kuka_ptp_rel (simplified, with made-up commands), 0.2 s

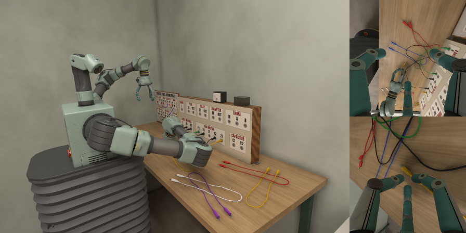R joints 67 18 -76 112 80 -79 -136, 464 110 865, 23 59 -78, -30 -72 -63, 18, tips 0 -17 146, 15 8 147, -15 8 147. L joints 135 53 -107 96 -116 135 34, 445 341 1149, 5 4 -100, 74 67 7, 96, tips 0 56 147, 48 -28 147, -48 -28 146. Torso joints 301. Base. Camera -70 -883 1330, 49 84 -24, 85 -52 -6

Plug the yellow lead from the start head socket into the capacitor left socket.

R: PTP_REL {A1 -1.02, A2 -1.67, A3 -0.70, A4 -2.66, A5 -1.57, A6 0.87, A7 -1.93}
R: GRIP(18.4)
L: GRIP(95.5)
